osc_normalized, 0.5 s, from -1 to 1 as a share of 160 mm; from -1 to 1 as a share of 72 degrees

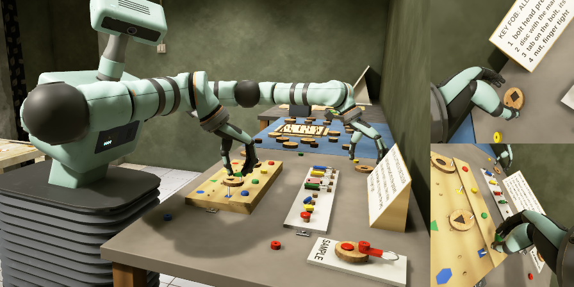R 540 -107 875, 0 0 -100, 87 49 0, 17, tips 12 24 105, 20 54 105, 5 53 105. L 809 255 838, 0 0 -100, -98 19 0, 61, tips 12 -3 104, 20 -76 105, 5 -76 105. Base. Camera 776 -846 1118, -35 91 -23, 93 37 1

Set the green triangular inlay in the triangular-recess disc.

[-0.104, 0.176, -0.002, 0.001, 0.001, 0.463, 0.67, 0.000, 0.000, 0.000, 0.000, 0.000, 0.000, 0.000, 0.000, 0.000, 0.000, 0.000, 0.000, 0.000, 0.000, 0.000, -0.51, 0.000, 0.000, 0.000, 0.000, 0.000, 0.000, 0.000, 0.000, 0.000, 0.000, 0.000, 0.000]
